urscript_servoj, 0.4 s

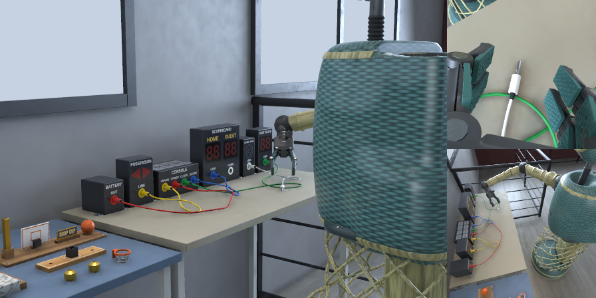R joints 86 57 78 79 135 93 -114, 714 -365 81, -49 55 -68, 74 67 1, 70. Torso joints 621. Base. Camera -850 1317 515, 74 -65 -15, -66 -75 0
servoj([1.5069, 0.9896, 1.3679, 1.3870, 2.3483, 1.6247, -1.9890])
rq_move(96)
set_torso([0.621])
set_base([0.000, 0.000, 0.0000])

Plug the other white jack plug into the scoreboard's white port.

servoj([1.4454, 0.9754, 1.3780, 1.3868, 2.3199, 1.5878, -2.0064])
rq_move(186)
set_torso([0.625])
set_base([0.000, 0.000, 0.0001])
